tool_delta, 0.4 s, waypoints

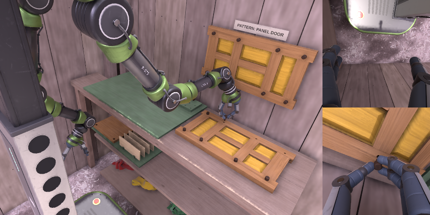R 369 657 961, 2 100 5, -97 0 23, 4, tips 0 -11 144, 12 11 146, -12 9 146. L -443 956 922, -12 98 -13, -68 -17 -72, 126, tips 0 75 145, 12 -74 147, -12 -74 147. Base. Camera 1574, 3 54 84, 100 -5 0

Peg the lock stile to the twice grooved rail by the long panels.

R502502509500500500496t500513494i500487494m500489495 L500500500 B500500500
